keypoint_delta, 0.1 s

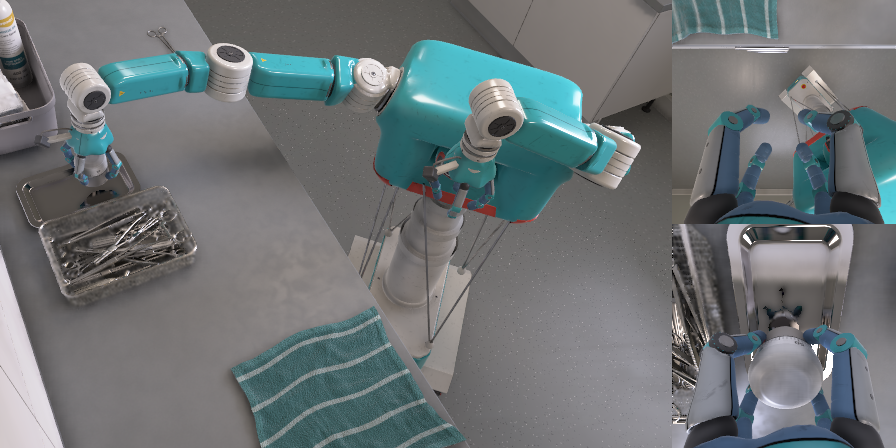R -358 1065 881, -9 99 -4, 24 7 97, 56, tips 0 -34 123, 36 0 123, 0 36 123, -34 0 123. L 326 855 710, 0 100 0, -96 0 27, 46, tips 0 30 123, 30 0 123, 0 -30 123, -30 0 123. Camera 2030, 11 80 59, 99 -13 0

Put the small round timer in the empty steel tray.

R497516506503502513496500484t500517495i476500492m500475491r524500491 L501500500495500501503500499t500500500i500500500m500500500r500500500
